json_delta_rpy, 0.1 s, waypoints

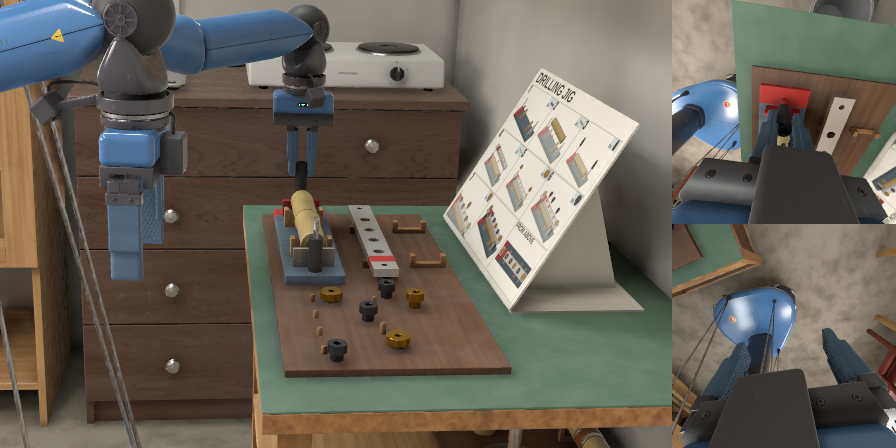R 244 -233 948, 0 0 -100, 0 -100 0, 94. L 366 478 845, 0 -1 -100, 100 7 0, 19. Base. Camera 444 -1202 1295, -1 95 -31, 100 2 4

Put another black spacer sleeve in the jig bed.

{"right": {"position": {"x": 0.0, "y": -0.1, "z": 0.5}}, "left": {"position": {"x": -0.1, "y": 0.0, "z": -38.8}, "rotation": {"roll": 0.2, "pitch": -0.2, "yaw": 0.0}, "grip": 0.00}, "base": {"forward": -0.1, "left": 0.1, "turn_left": 0.0}}
